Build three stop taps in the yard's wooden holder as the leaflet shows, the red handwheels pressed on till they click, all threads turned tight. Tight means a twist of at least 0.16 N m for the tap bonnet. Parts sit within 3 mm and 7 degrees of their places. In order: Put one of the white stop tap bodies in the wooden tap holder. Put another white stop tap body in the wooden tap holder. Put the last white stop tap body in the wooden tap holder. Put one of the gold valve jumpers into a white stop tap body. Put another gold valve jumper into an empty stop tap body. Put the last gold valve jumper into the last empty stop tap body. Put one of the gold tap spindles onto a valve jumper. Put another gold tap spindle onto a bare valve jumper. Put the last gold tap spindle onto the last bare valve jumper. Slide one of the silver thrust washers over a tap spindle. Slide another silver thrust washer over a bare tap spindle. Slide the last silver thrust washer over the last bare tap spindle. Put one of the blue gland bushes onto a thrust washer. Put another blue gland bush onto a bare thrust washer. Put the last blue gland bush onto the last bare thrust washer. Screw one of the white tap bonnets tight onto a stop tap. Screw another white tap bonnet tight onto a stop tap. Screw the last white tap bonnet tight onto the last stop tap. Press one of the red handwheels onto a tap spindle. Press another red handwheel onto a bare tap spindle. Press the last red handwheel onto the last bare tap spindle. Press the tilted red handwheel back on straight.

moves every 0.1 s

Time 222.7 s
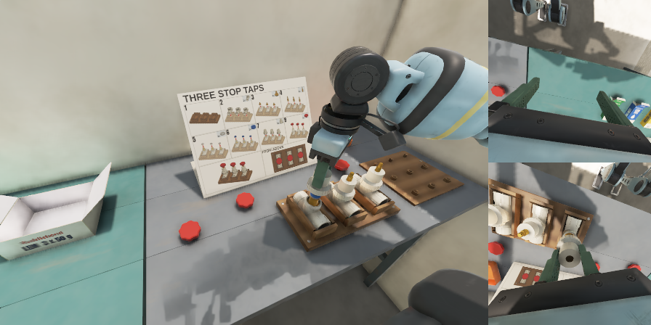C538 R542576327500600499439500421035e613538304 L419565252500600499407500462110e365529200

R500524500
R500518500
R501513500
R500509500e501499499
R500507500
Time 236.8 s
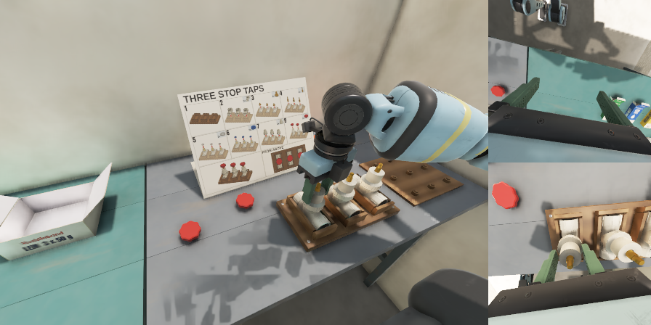C538 R542588327500600499582501558046e614544304 L419565252500600499407500462110e365530200

R500500500500458500500
R500500500500480500500
R500500500500495500500
hold
hold
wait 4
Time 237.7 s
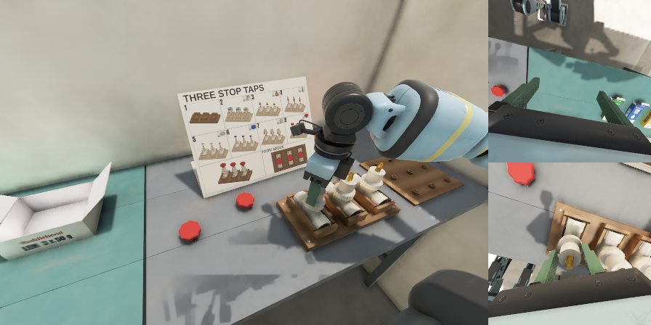C538 R543587327500600499563501578046e614543304 L419565252500600499407500462110e365529200

R500501500500500500460
R500501500500500500460
R500500500500500500462
hold
R500500500500512500500
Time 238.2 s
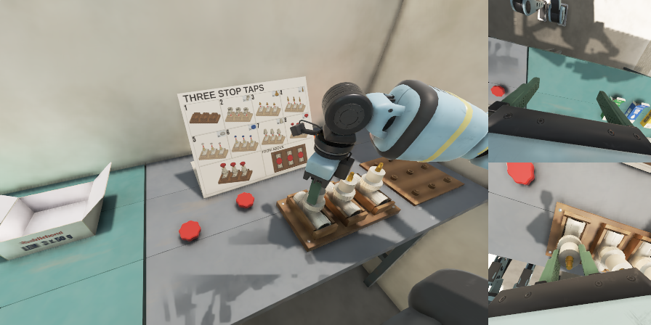C538 R543587327500600499564501577034e614543304 L419565252500600499407500462110e365529200

R500500500500533500500
R500500500500548500500e499496500
R500500500500553500500
R500500500500553500500
R500500500500553500500
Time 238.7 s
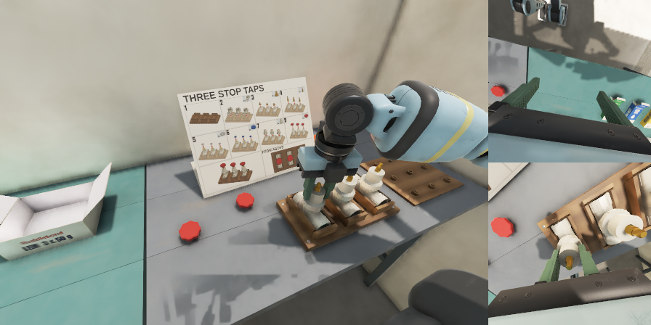C538 R543588327500600500600500498034e614543303 L419565252500600499407500462110e365530200

R500500500500554500500
R500500500499554500500e500497500
R499500500499553500500
R499500500499553500500
R499500500500554500500
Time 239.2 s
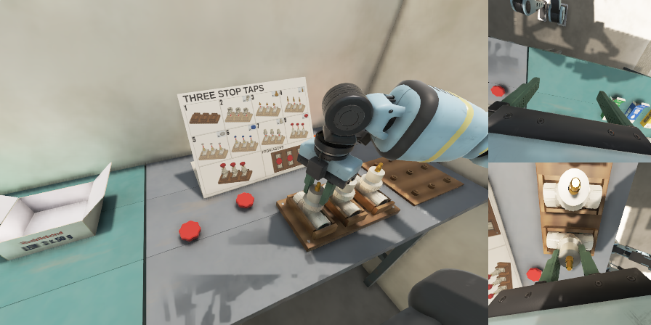C538 R543588328500600500552500415034e614543303 L419565252500600499407500462110e365529200

R500500500500554500500e500498500
R500500500499553500500
R500500500499553501500
R500500500500553500500e500498500
R499500500500553500500
